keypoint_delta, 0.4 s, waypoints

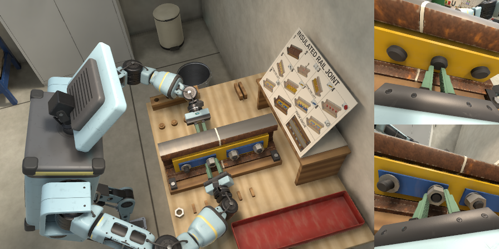R -36 1217 704, -23 0 97, 87 -44 20, 36. L -70 1219 847, 22 42 -88, -97 -1 -25, 16. Base. Camera 1316, -9 79 60, 99 12 0

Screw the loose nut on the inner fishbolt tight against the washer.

R496500500507456501493545498 L500500494500499500500499500 B500500500
